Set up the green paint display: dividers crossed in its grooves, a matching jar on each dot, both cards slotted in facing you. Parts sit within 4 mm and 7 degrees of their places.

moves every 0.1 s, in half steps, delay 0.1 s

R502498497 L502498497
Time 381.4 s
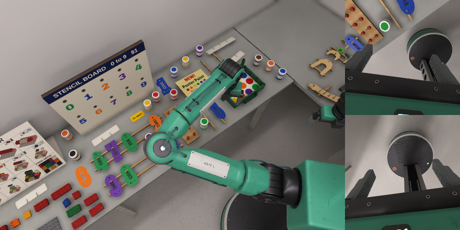C563 R635732349500600500598500480110e727690355 L540735383501600499598499480110e477686315

hold
L500498497
L497498498501498498500
L494500498501496498500
L491500496500496497500e495508494
L491502496501494496500e496506489
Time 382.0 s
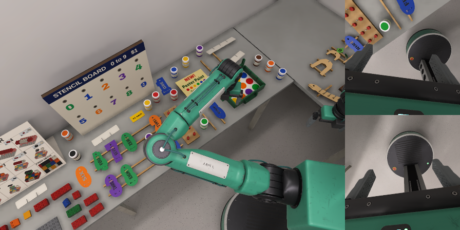C563 R635732349500600500598500480110e727690355 L539735383501600499598498482110e476688314

L488502496501494496500e493514490
L488504496501494496500e490522490
L487506498500492493500e490526490
L487508498500490493500e489532492
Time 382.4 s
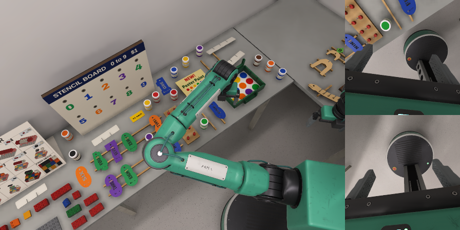C563 R636732349500600500598500480110e727690355 L536736383505600500599495486110e474693311

L487508498499492492500e489532492
L488510499499492492500e489532492
L491512498500492490500
L496514499500494490500e491542498
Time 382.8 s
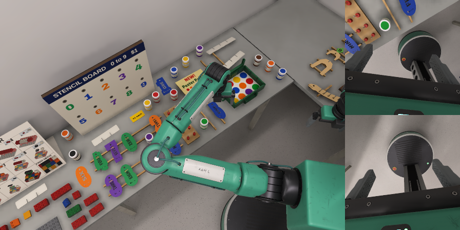C563 R635732349500600500598500480110e727690355 L534738383511599500599489492110e472698310

L499516502498494489500e492548504
L505518504497494490500e494546511
L508518506497496490500e495550514
L514516508497498490500e497552520
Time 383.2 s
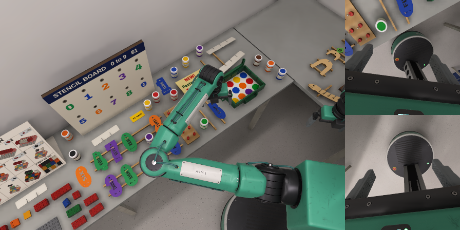C563 R635732349500600500598500480110e727690355 L534743384520598499598480497110e470710311

L520516510500500490500e500552530
L526514512499500492500e505552534
L530512513499502492500e508546539
Re499504502 L536510515498504493500e510540543
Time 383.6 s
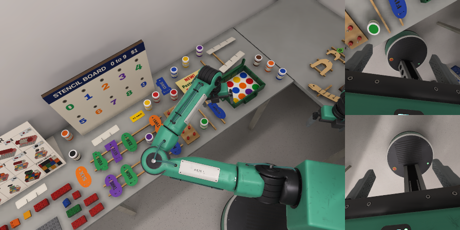C563 R635732349500600500598500480110e727690355 L538746387527596498596473498110e471720317

L540506517499506494500e513534550
L544502521500506497500e515528554
L546502519498508499500e518518556
L545498517500508500500e520510553
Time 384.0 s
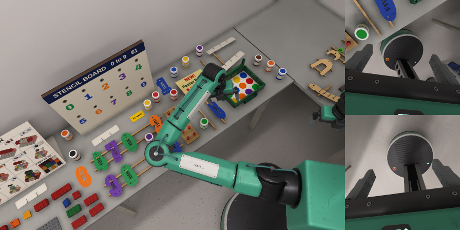C563 R636732349500600500598500480110e727690355 L546748391530595496595470494110e474725327

L544494515500508503500e522504554
L542490514499508504500e521498551
L539488515501508506500e523490550
L536488515502506507500e522484547
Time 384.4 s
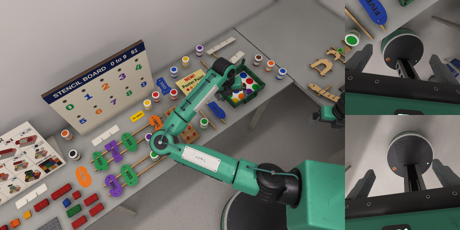C563 R636732349500600500598500480110e727690355 L555747395528596493595472488110e478724337

L533486513503506510500e522480544
Re500498500 L529482512502506511500e524476541
Re500498500 L527482511502506511500e522470537
L523482510503504510500e521470531
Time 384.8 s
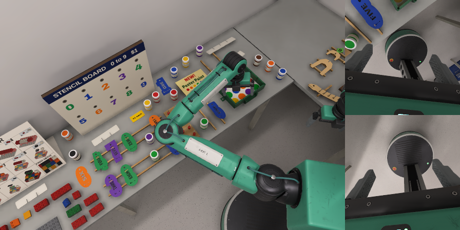C563 R636732349500600500598500480110e727689355 L561744398520598493596479483110e483719346

L520480510504502511500e519470527
L517482508503502512500e519466524
L515482506503502512500e519464522
L511480506504502511500e517468518
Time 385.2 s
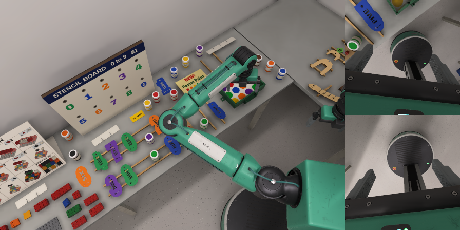C563 R636733349500600500598500480110e727690355 L565741401512599495597487481110e487712351

L509482504504502511500e515474516
L508484503504500508500e516476515
L506486505502500507500e511474508
L505486504502500507500e511478508
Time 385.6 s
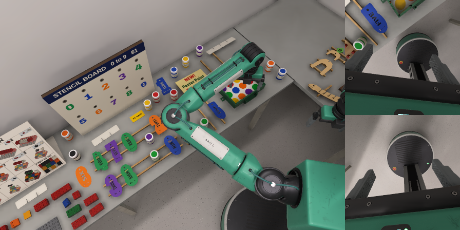C563 R636732349500600500598500480110e727689355 L566738402505600497598494480110e489708353

L504488501502500507500e508482506
L503490500
L501494498500500503500
L501496498502500501500
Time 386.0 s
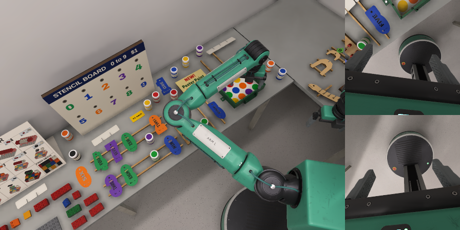C563 R636732349500600500598500480110e727690355 L567736403501600499598499480110e491703354

hold
hold
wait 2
L504496495
hold
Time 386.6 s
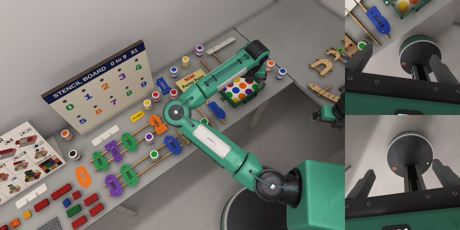C563 R636732349500600500598500480110e727690355 L567736403501600499598499480110e491703354

hold
hold
B501500503
B506501510
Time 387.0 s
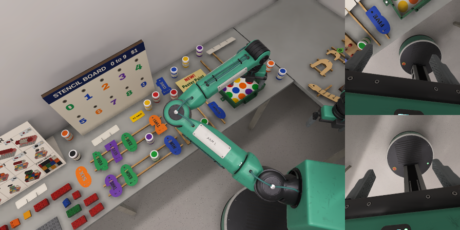C563 R635732349500600500598500480110e727690355 L567736403501600499598499480110e491703354

B513501522
L500500500 B520502534
B526503545
B531504554
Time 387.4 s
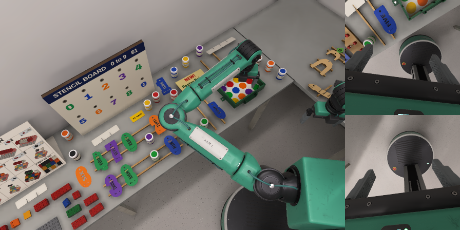C563 R628732357500600500599500489110e718690372 L555736404501600499599499490110e484703349

B536505563
B539506570
B542506575
B545507579
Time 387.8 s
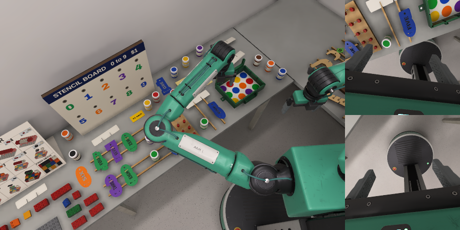C563 R610732372500600500600500509110e695690404 L528736404501600499600499510110e470703335

B546507580
B545507580
B544507579
B542506575
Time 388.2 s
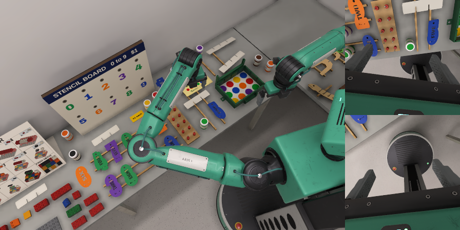C563 R584732385500600500595500532110e660689436 L498736397501600500595499533110e457703316

R502498497 B539505569
B535505562
B530504553
B524503543
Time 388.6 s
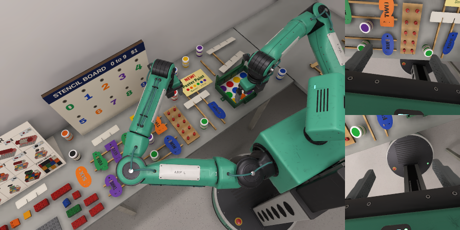C563 R563732390500600500587500549110e628689455 L476736386501600500587499549110e451703299

B518502531
B511501520
B505500509
hold
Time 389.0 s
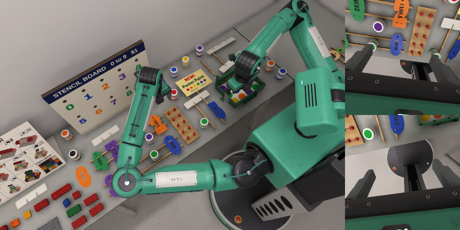C563 R555732391500600500584500555110e616689460 L468736381501600500583499555110e449703293

hold
hold
hold
R504508521500508500500
